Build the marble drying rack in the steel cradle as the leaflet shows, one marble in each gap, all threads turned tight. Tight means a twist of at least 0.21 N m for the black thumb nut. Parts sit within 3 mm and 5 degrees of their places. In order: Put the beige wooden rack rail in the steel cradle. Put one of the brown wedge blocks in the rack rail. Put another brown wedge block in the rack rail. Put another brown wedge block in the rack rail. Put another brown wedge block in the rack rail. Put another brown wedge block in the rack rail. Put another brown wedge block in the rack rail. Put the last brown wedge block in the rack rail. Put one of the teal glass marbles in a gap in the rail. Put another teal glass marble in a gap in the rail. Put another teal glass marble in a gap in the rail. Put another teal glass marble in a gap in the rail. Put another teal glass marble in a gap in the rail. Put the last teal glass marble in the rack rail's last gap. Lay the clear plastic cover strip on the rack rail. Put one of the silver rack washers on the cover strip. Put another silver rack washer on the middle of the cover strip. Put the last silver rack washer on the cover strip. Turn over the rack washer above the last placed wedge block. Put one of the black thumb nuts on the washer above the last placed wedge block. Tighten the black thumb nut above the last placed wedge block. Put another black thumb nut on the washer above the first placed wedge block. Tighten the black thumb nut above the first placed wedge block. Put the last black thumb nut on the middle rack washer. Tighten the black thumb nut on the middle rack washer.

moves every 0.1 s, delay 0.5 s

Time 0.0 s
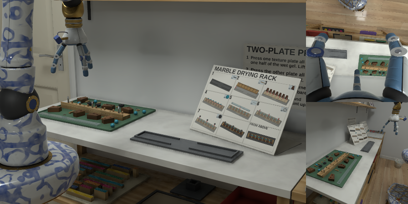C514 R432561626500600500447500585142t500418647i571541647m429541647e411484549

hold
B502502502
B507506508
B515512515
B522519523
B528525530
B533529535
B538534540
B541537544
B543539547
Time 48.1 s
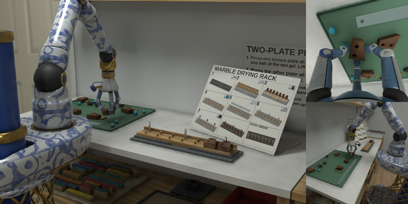C514 R452619715500600501475499597035t500474646i522514646m479512645e423499664

R536500464499530500500t500510496i489489494m506496497
R536500465499530500500i488489494m507496497e509501497
R536500465499530499500t500509497i490490495m505497498
R535500466499529499500t500510496i489489494m506497498
R535500465500529499500t500511496i488488494m507496498
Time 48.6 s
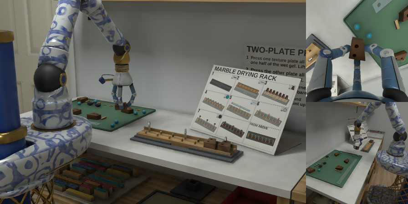C514 R470615697500600500528500596034t500475646i523513646m480512645e428495656

R536500465500530500500
R536500465499530500500m506496497
R536500465499530499500
R535500466500529499500
R535500465500529499500
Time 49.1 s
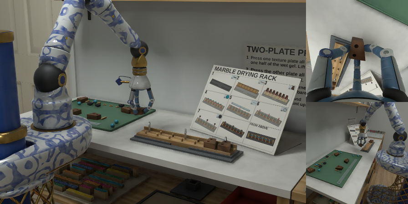C514 R490615677500600500575500566034t500474646i523513646m480512645e435497654

R536500465499530499500
R536500465499530499500
R536500465500530499500i488489494m505496498e525517501
R536500465500530499500e526518500
R536500465500529499500e527519497
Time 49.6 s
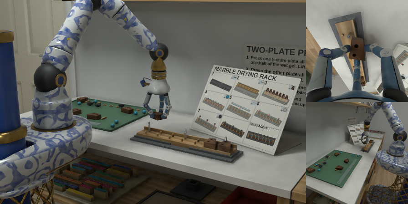C514 R511615657500600499600500510034t500474646i523513646m481512645e446501654

R535502465500529499500
R534505466500529499500
R527512473500523499500i488488494m504497499
R518517482500515499500
R508512492500507499500
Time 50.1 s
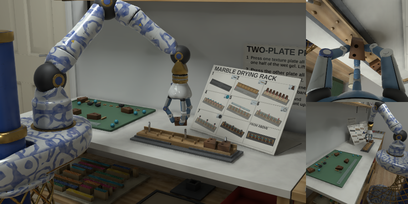C514 R529614640500600499592499460034t500474646i523513646m480512645e460511653

R502504497
Rt501509497i490489495m502498499
Rt501507498i492491496m500499500
Rt501508497i491491495
hold
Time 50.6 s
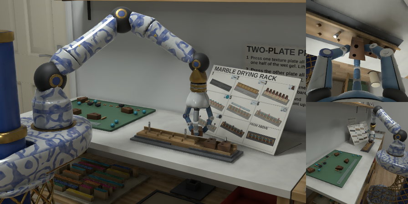C514 R541620627500600499571499430034t500474646i523513646m480512646e472521650

R500501500500502500500t501509496m501499499
R499503500500505500500
R498504500500508500500
R497504500501509500500t501510496i491490495m502499499
R498506500501506500500i490489495
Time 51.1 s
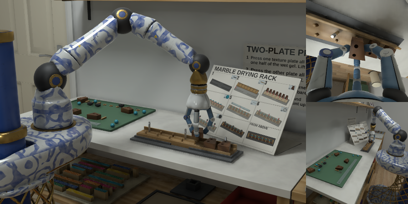C514 R541620627501600499572499430035t500474646i523513646m479512646e472521650

R499508500
R499509500500501500500
R500508500m503498499
R500507500500500500500t501510496i489488494
R500506500t501511496
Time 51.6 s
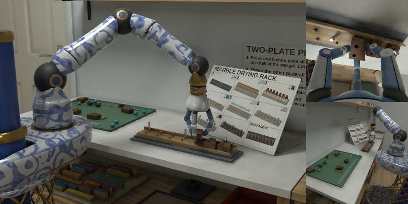C514 R540623627501600500563499422035t500474646i523513646m479512645e472522651

R500506500t501511496
R500506500
R500505500m504498499
Rt501510496
Rt501511496i489488494
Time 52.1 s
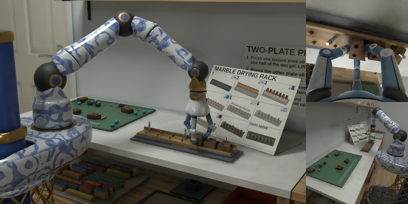C514 R540627627501600500562499422035t500474646i523513646m479512645e473524651

Rt501511496
hold
Rt500505498i494494497m502499499
R500502499t500499500i499500500m501500500
Ri501500500m499501500
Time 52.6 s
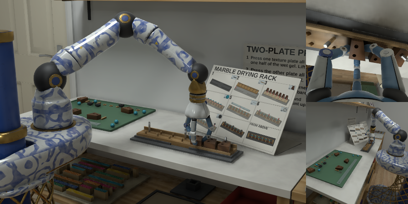C514 R540629627501600500562499422035t500474646i523513646m480512645e474525651

R500502500t500499500i501501500m498501500
Rt500498500i502501500m497501500
Rt500497500i503502500m497502500
Rt500497500i504502500
Rt500499500i504503500
Ri504503501
Ri504503501
Ri505503501
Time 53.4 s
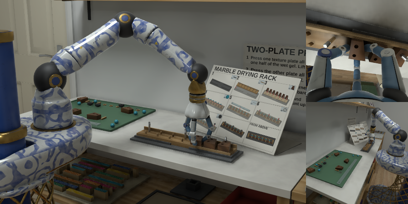C514 R540629627501600500562499422039t500471646i524513646m477513645e474525651

R501500500i505504501
R501494500
R501484500
R496475507t500499500i500501501m498501500
R489471519i498499500
R481477533500499501500m497502501e474484518
R474489546t500499500
R470497553499499501500
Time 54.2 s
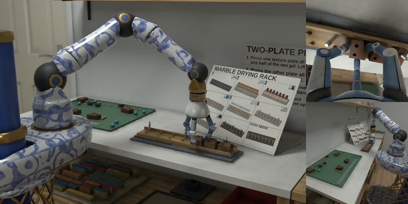C514 R540626627501600500562499422046t500470646i529517646m476514646e473523651

R468499555499498501500
R469500555
R469500555500499500500
R469500554500499500500
R469500555501498501500e472500520
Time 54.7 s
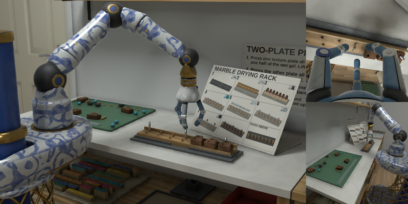C514 R529616647501600500563499423048t500469646i528516646m473516646e459515660

R470500555
R470500555500499500500
R469500555500499500500
R469500555500498501500
R470500555
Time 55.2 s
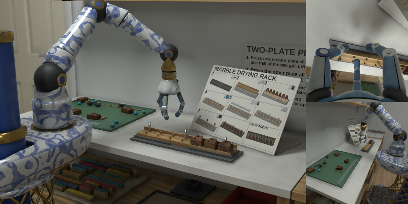C514 R511616679500600500566500425048t500468646i528516646m473516646e442512671

R470500554501499500500
R469500554501499500500
R470500554501498500500e482517516
R470502554
R470506555
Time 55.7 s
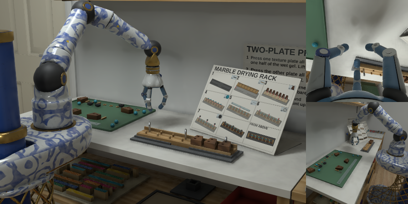C514 R494617710500600499567499426048t500468646i528516646m473516646e429516680

R471512552500499500500
R473520549
R478522541501499501500
R485519529
R491512517
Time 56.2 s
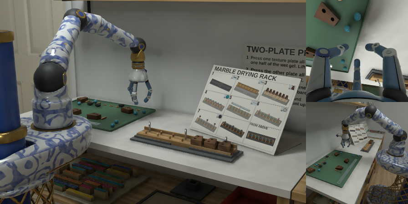C514 R477618739500600499569499428048t500468646i528516646m473516646e420526688

R497505508
hold
hold
R500500499
hold
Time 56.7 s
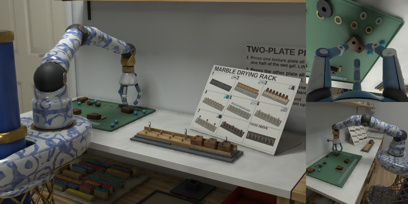C514 R468627755500600499570499429048t500468646i528516646m473516646e420540695

hold
R498507500500499500500
R496514500500498500500
R497517500
R499515499
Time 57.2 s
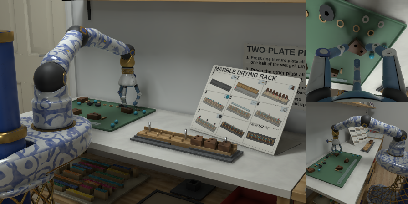C514 R468627756500600500570500429048t500468646i528516646m473516646e420540695

R500508499
R500502500
hold
hold
Rt500505500i496497500m504497500
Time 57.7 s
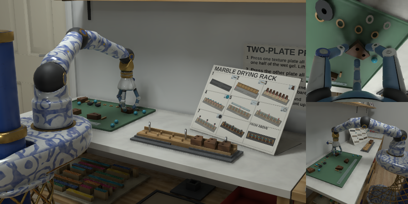C514 R466634756499600499571500430048t500468646i528516646m473516646e420543696

Rt500510500i491495500m509494500
Rt500511500i490494500m510494500
Ri493496500m507496500
Rt500501498i496498497m505498497
Rt500505496i490494494m510495494
Rt500509495i487492493m514493492
Ri487494494m513494494
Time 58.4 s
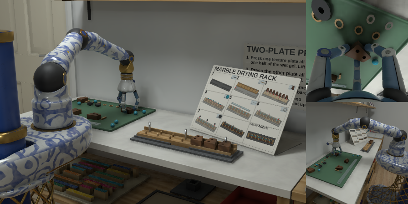C514 R466635756500600500571500430038t500474646i524514647m477513647e420543696

R500493500
R500482500t500508497m512494495
R502469496500498500500
R506457489500494500500e495475491
R513459475500488500500e496467486
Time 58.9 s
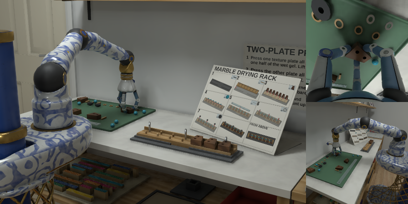C514 R466635756500600500571500430035t500475646i523512646m478512646e420543696

R521473458500479500500
R526487447500473500500
R529495442499471500500
R530499441499471500500
R530500442499471500500
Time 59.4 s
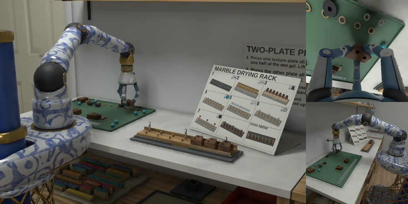C514 R468620752500600500576500435035t500475646i523512646m478512646e418532692

R530500442499471500500
R530500442499471500500
R529500442499471500500e521484477
R529500442500471499500i486496495e522487477
R529500442500471500500
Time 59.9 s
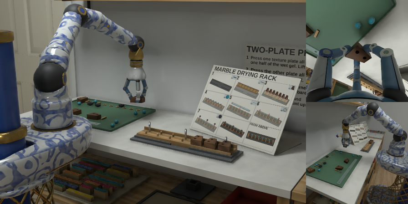C514 R483615724500600501598500478035t500475646i523512646m478512646e426514679

R531500442499471500500
R530500443499472500500
R529500443499471500500
R530499442500471499500
R530499442500471499500
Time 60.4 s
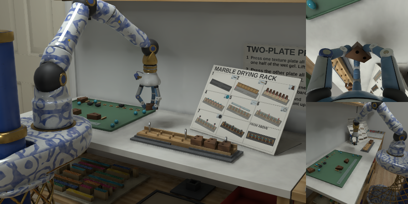C514 R501615689500600500593500538035t500475645i523513646m478512646e439505665

R529500443500471500500
R529500445499472500500
R525500453499476499500
R519500464500482499500
R511500477500489500500
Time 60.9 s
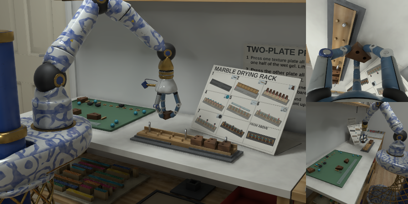C514 R516615661501600500565500576035t500475645i523513646m478512646e453503650

R505500491
R501500499499499499500i487494495m513495495
hold
hold
R500502500500504500500
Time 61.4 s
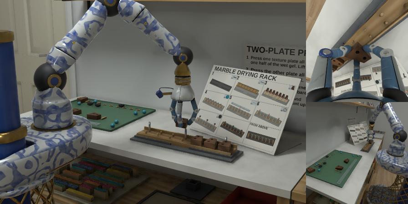C514 R529615636500600500527500596035t500475645i523513646m478512646e463505637

R499505501500507500500
R499505501e502504507
R500504501e502504505
R500504500
R500504500
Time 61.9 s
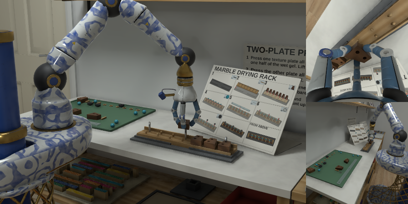C514 R529616635501600499527501596035t500475645i523513646m478512646e463505638

R499504500
R500504500
R500503500
hold
hold
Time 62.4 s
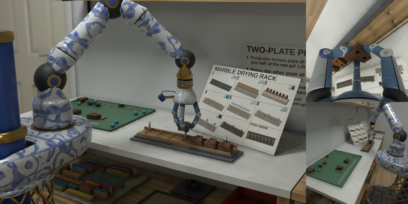C514 R529618635501600499530501595035t500475645i523513646m478512646e464507639

hold
R500509500
R500518500i486495495m513495495
R500518500
R499513500
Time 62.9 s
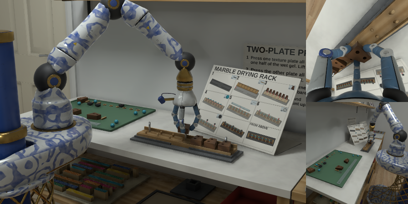C514 R529620635501600499530501595035t500475645i523513646m478512646e464507639

R499510500
R500510500
R500506500
hold
hold
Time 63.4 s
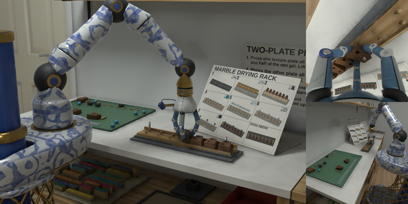C514 R529627635501600499530501595035t500476645i523513646m478512646e467510640

R500501500t500505498i490496496m511497496
Rt500502500i496499499m504499499
Rt500499500i501500500m499500500
R500498500i501501500m499500500
R500489500t500498500i501501500m498501500
R498478502500501501500t500497500i502501500
R489471511500506501500t500497500i502502500m498502500
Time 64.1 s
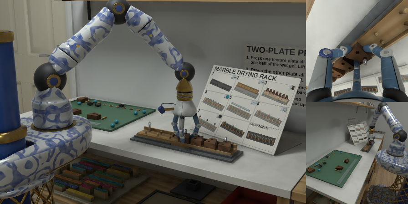C514 R529629635501600499530501595035t500476645i523513646m477513646e469512640

R477470522500512500500i502501500m498502500
R465481534499517500500t500498500
R457493541499522500500t500498500i501501500
R454500545500524501500t500498501i501501500m499501500
R453500545500523501500t500498501e466491521
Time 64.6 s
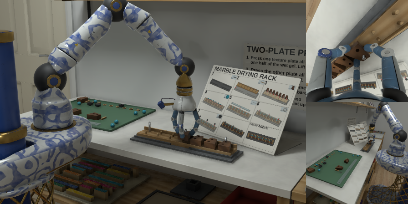C514 R527621637500600499534501594042t500472646i525515646m475514646e464507640

R452500545500523501500e465493521
R452500545500524501500
R453500544500524500500
R454500544500524500500
R453500544500524501500
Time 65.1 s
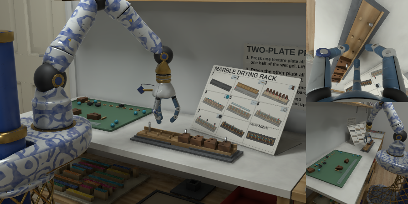C514 R505616658501600499567500574047t500469646i527516646m473516647e445499650

R453500545501523501500
R454500545501523500500
R453500545500524500500e466506517
R453500545500524501500e465509517
R453501544501524501500
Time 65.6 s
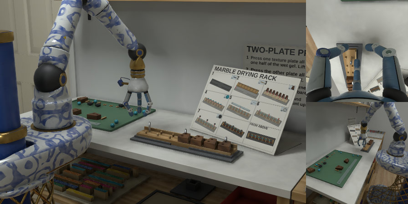C514 R479616683501600499593500537047t500469647i527516646m472516647e426497659

R455504544501524500500
R455508544501523500500
R456516542500522500500
R460521538500521500500
R470521530501516501500
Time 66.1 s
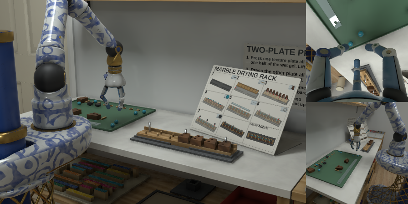C514 R453617707500600499600500494047t500469647i527516646m472516647e408500667

R480516520502511501500
R491509509501505500500
hold
hold
hold
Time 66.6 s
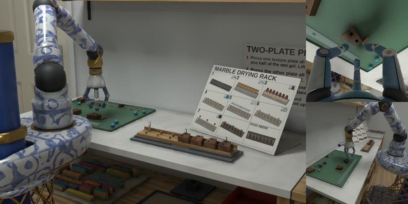C514 R430626729500600499589500455047t500469647i527516646m472516647e394512677

R501508501
R502516501
R502517501
R501514500
R500508500
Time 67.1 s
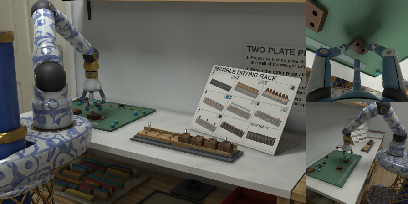C514 R429627731500600500588500453047t500469647i527516646m472516647e392514679

hold
R500500499
hold
R500500500t500503500i499499500m502499500
Rt500508500i494496500m507496500
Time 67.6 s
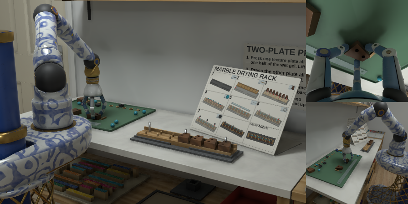C514 R429634731500600500588500453047t500469647i527516646m472516647e393518682

Rt500512500i491494500m510494500
Rt500511500i491494500m510494500
Rt500501499i498499499m502499499
Rt500504497i493497496m508496496
Rt500508495i488494494m513493493
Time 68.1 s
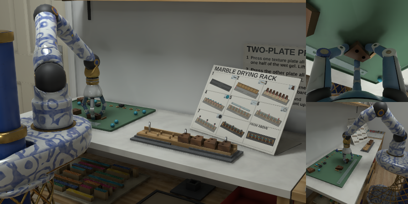C514 R429635731500600500588500453040t500473647i525514646m476514647e393518682

Rt500510496i486493494m515493493
R500498500
R500489500
R501478499500499500500i486494494m513493494e496489491
R504465495500497500500e498482485
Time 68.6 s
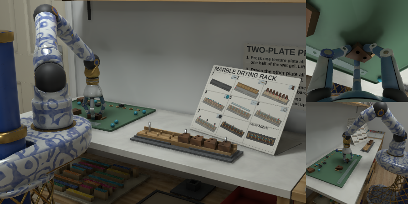C514 R429635731500600500588500453035t500476646i523513646m477513647e393518682

R510458490500494500500e503475479
R523464478500487500500e513473477
R535476466500480500500e522475479
R542488459499476500500
R542496457499475500500
